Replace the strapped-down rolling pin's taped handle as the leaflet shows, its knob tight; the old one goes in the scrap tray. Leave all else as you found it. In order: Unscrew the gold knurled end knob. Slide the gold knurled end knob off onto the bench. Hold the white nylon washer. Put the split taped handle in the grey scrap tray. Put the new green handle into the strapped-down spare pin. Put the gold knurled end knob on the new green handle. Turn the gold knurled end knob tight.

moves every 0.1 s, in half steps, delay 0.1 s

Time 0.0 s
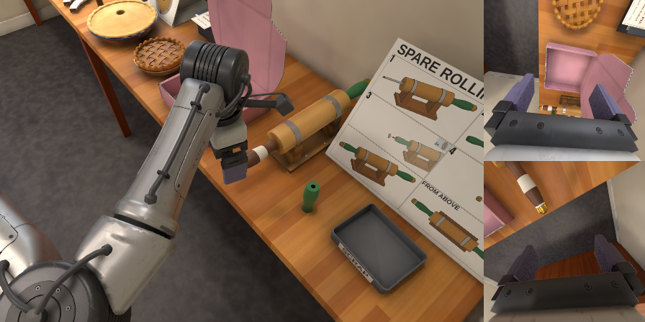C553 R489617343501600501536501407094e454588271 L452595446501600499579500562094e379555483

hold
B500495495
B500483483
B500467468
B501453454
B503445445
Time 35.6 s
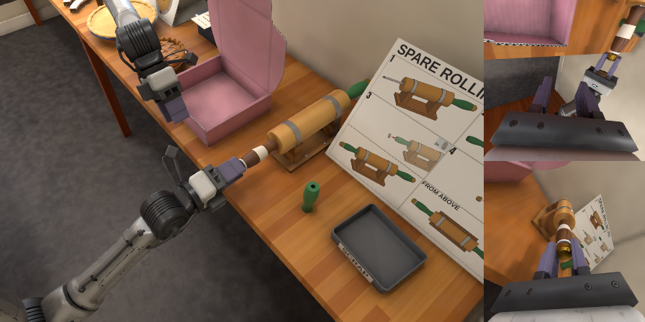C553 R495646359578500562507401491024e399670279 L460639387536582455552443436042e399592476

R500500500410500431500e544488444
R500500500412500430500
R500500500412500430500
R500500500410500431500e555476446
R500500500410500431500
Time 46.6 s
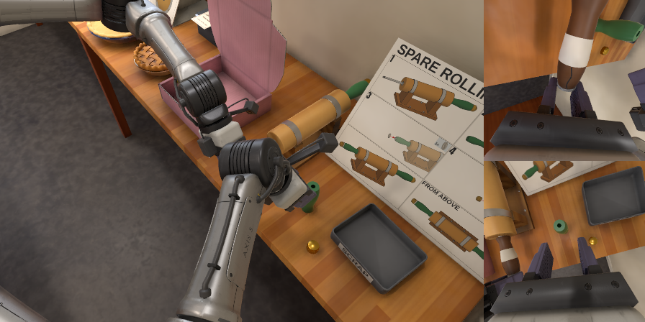C553 R524635337549582529550501413045e474599247 L494648356536582455551443436026e429599441

R500500500 L490500492
L481500487
R498500501 L472498485
R489500508500498500500 L456490511
R477500519500496500500 L445482544
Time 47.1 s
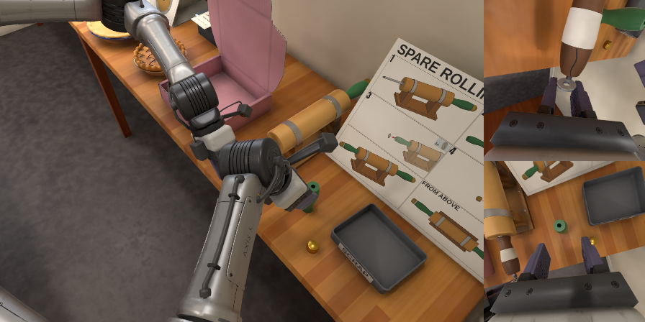C553 R523635338549582529550500414055e474599247 L488647354536582455551443436026e428599443

R456498538500494500500 L439474573
R436494555500492500500 L438472585
R427492563500492500500 L436474589
R428498568500490500500 L436480589
R443514575500488500500 L435482585e426478579
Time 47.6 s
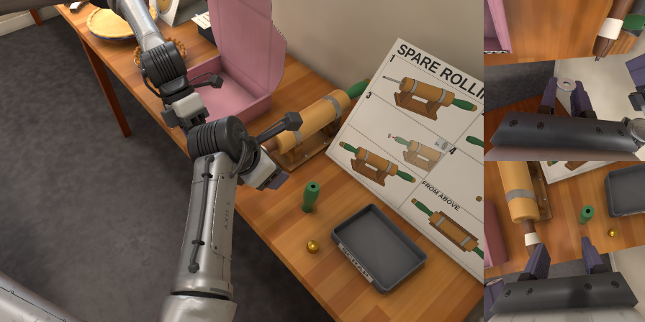C553 R507634351547582533556500417055e477602255 L472641375536582455551443436026e412595465

R461532576500488500500 L439484577e428480568
R485542562498490501500 L452488561e439484553
R504546541498494501500 L469494539e458488534
R515538521 L486498515
R516530513 L497500502
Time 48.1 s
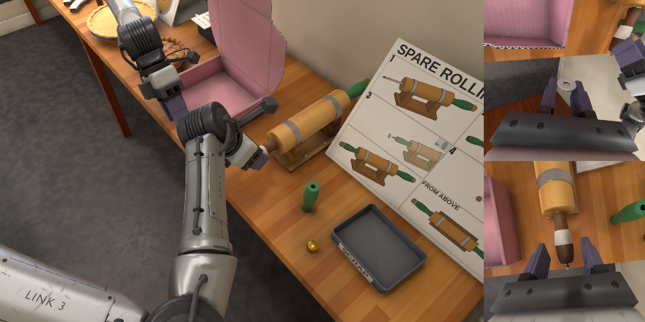C553 R504644365545582535562500422055e479609267 L461639388536582455551443436026e399591476

R511520509 L500500500
R506512505
R501504502
hold
hold
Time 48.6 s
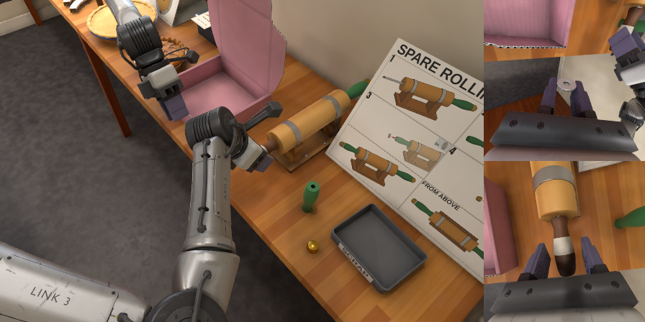C553 R505647366545582535562500422055e479610268 L461639388536582455551443436026e399591476

hold
R500500500502500499460
R500500500502500499460
R500500500500500500460
R502500499500500500460
R500500500500500500461
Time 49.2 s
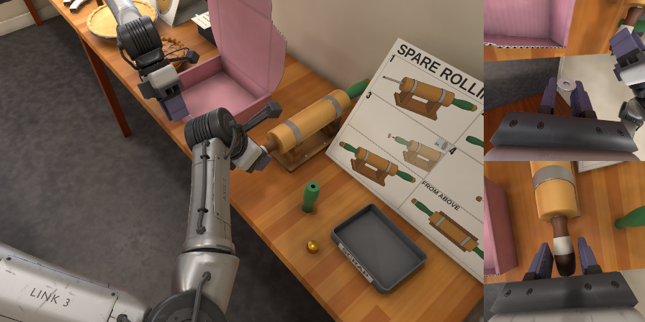C553 R505647366545582536562500422035e479610268 L461639388536582455551443436026e399591476

R502500499
hold
R497500495
R488500489
R469500473
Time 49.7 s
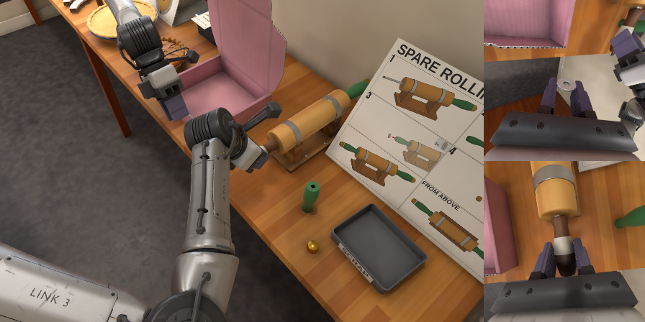C553 R504647365545582536562500422032e479610267 L461639388536582455551443436026e399591476

R450500460
R436500447
R432500442
R442500438498502501500
R465500437498506501500
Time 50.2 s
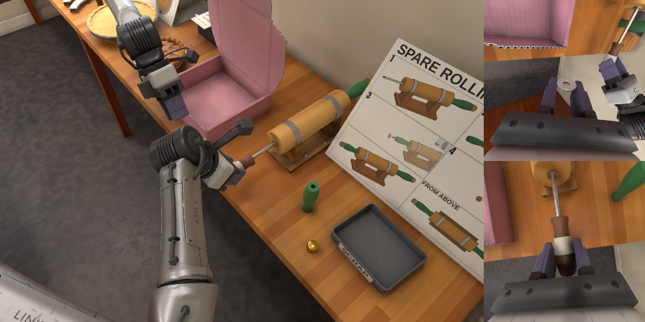C553 R489647353545582536563501422032e474610254 L461639388536582455551443436026e399591476

R522498433498512501500
R580494429497518500500
R612488433499518498500
R608490446500514500500
R603492452500514500500
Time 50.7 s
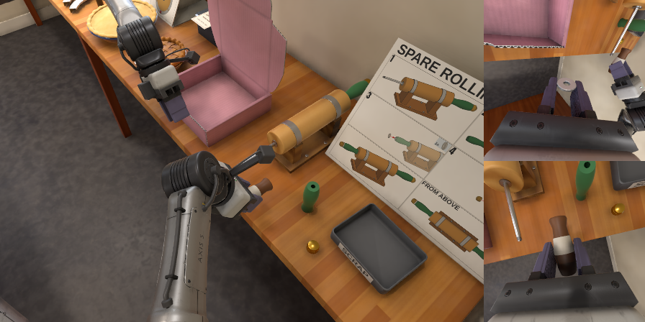C553 R506645337548582530553500415032e470604243 L461638388536582455551443436026e399591476

R604492449500516500500
R607490451500520500500
R611490456498522501500
R612496468498526501500
R615502475498530501500
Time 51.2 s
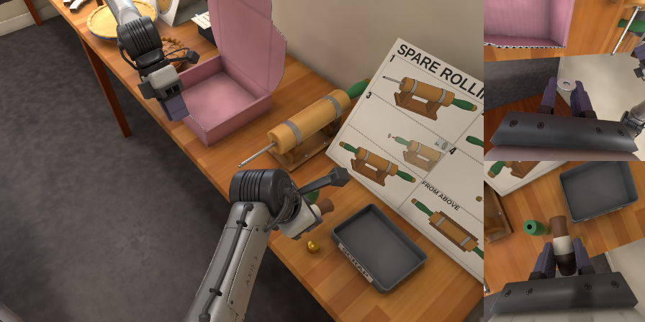C553 R534643326551583521537500407032e472601244 L461639388536582455551443436026e399591476

R614510481500530500500
R612518482500528500500
R601528483500526500500
R586534483498522501500
R554530489498516501500
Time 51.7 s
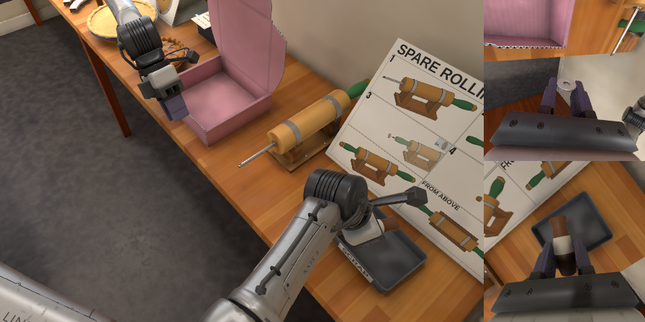C553 R561649321553584508514501401032e479603260 L461639388536582455551443436026e399591476

R525522497500510500500
R506514501e504498509
hold
hold
hold
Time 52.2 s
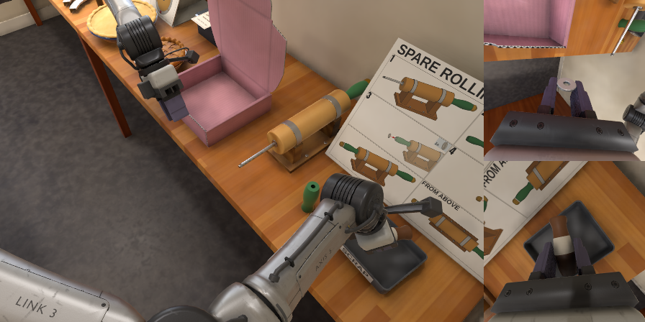C553 R564652321554584505509500400032e480603263 L461639388536582455551443436026e399591476

R497508500
R496520501
R494534499
R493542497
R493542497
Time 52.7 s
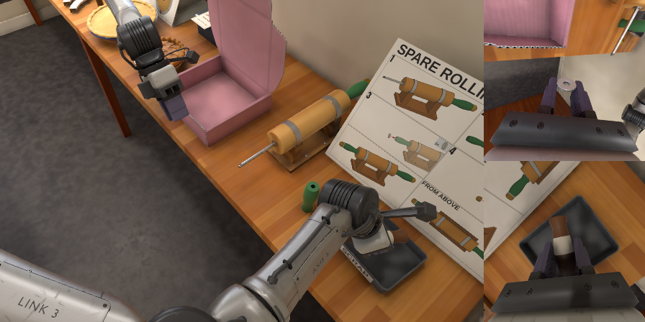C553 R563658320554584506509501400032e479606263 L461639388536582455551443436026e399591476

R496534498
R500520500
R501510502
hold
hold
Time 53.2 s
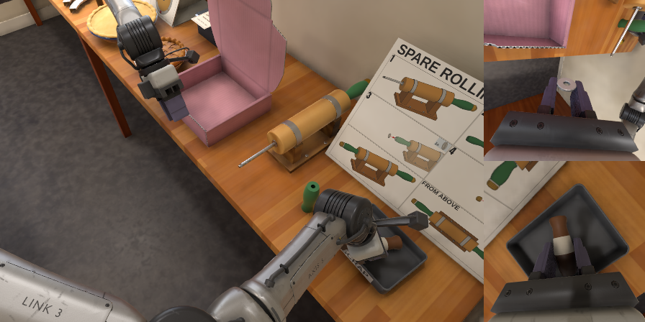C553 R563663320554584506509501400032e478608264 L461639388536582455551443436026e399591476

hold
R498500501
hold
hold
hold
R500502500500500500516
R500506500
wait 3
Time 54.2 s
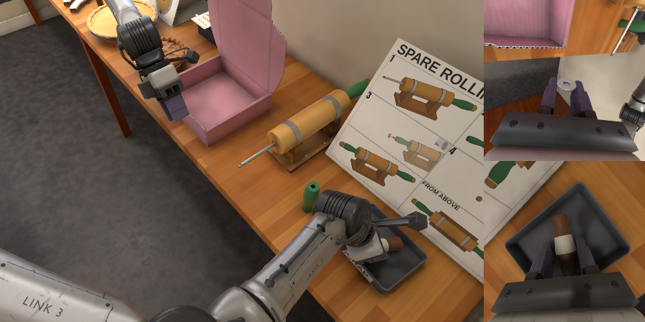C553 R563664320554584506509501400048e478608264 L461639388536582455551443436026e399591476

hold
hold
R499498498
R497492500
R494484499
R491470501501500502500
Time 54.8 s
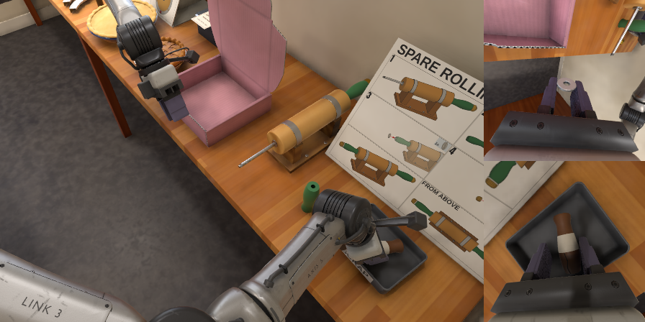C553 R562662320554584505509500400048e478608263 L461639388536582455551443436026e399591476

R484458502501502504500
R472444512505506514500
R460436526507512524500
R452430539510514527500
R444434549510512527500
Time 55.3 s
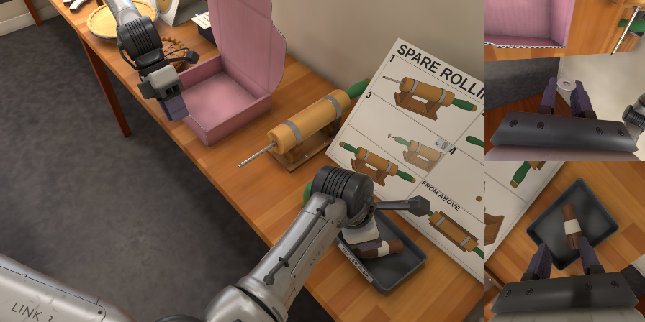C553 R554648325542591506502506400048e480602261 L461639388536582455551443436026e399591476

R437450559507510524500
R432468567508510521500
R430488571505508518500
R434502566504508517500
R450508550504506512500
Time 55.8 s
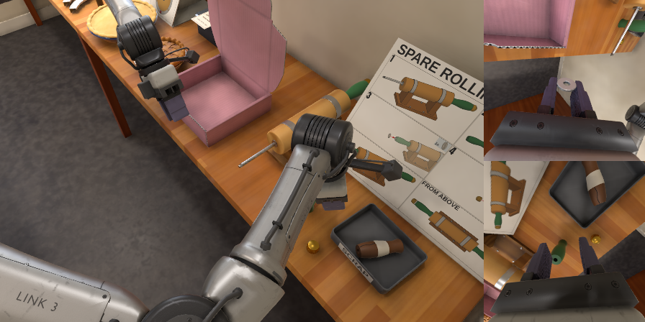C553 R537640341526596509492511401048e482601268 L461639388536582455551443436026e399591476

R467506533503504508500
R484502516
hold
R500500500501500502500
hold
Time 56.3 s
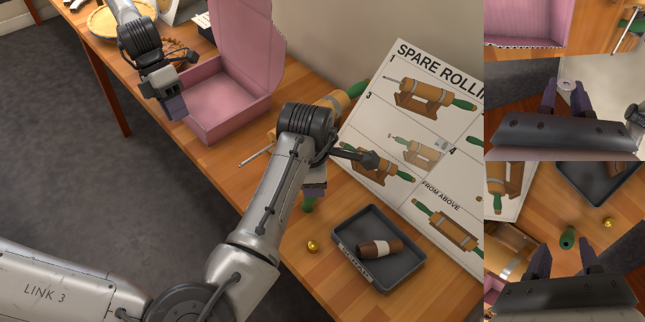C553 R533641345523597510490512401048e482602270 L461639388536582455551443436026e399591476

hold
R500506500496500505500
R500516500495500513500
R503528500492500523500
R502538499488500528500
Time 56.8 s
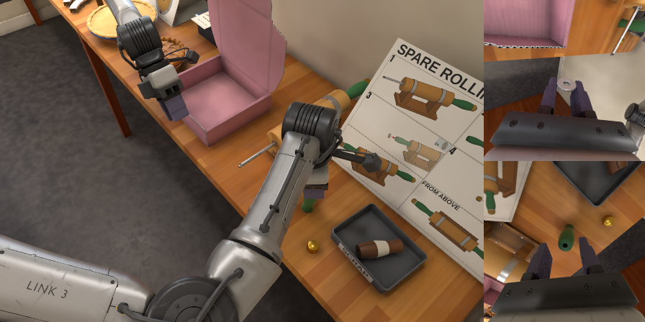C553 R533644345514599506489508401048e483603273 L461639388536582455551443436026e399591476

R500546500488500525500
R498550501491500519500
R497542500
R499526498
R502512499
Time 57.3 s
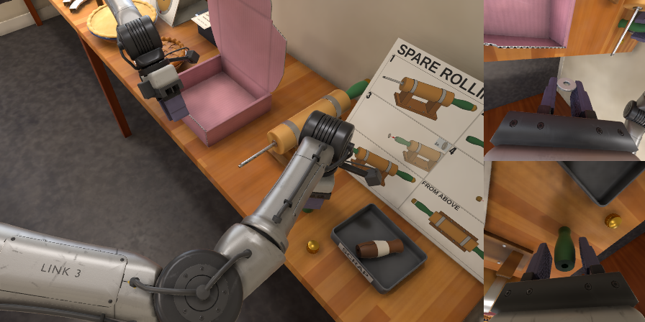C553 R532655345500600500489500401048e483606280 L461639388536582455551443436026e399591476

hold
hold
hold
R499500498500500500460
R499500498500500500460
R500500500500500500460
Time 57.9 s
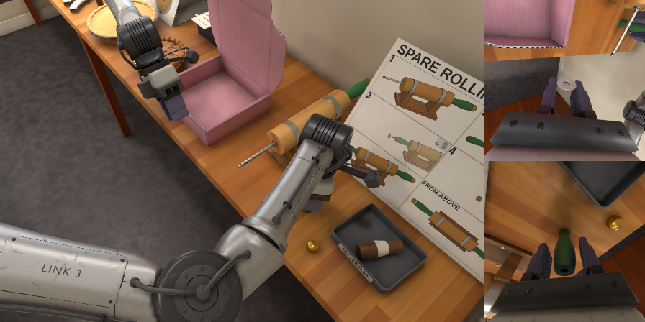C553 R533655345500600500489500401048e483606280 L461639388536582455551443436026e399591476

hold
hold
R500500500500500500460
hold
hold
